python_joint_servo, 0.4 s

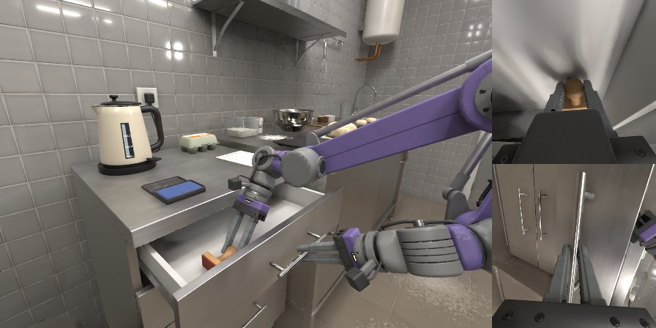R joints -46 53 149 -60 50 160, 513 209 760, 86 0 -50, 50 0 86, 12. L joints 1 62 111 -35 83 -86, 645 319 750, 0 57 -82, -100 0 0, 29. Torso joints 282. Camera 302 621 1110, 67 -69 -29, -72 -70 0
right.servo_j([-0.801, 0.919, 2.601, -1.053, 0.866, 2.792])
right.gripper.move(0.012)
left.servo_j([0.010, 1.076, 1.938, -0.609, 1.450, -1.497])
left.gripper.move(0.029)
torso.move(0.282)

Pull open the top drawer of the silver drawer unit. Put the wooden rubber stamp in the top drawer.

right.servo_j([-0.802, 0.919, 2.602, -1.054, 0.868, 2.797])
right.gripper.move(0.000)
left.servo_j([0.010, 1.088, 1.935, -0.607, 1.456, -1.498])
left.gripper.move(0.047)
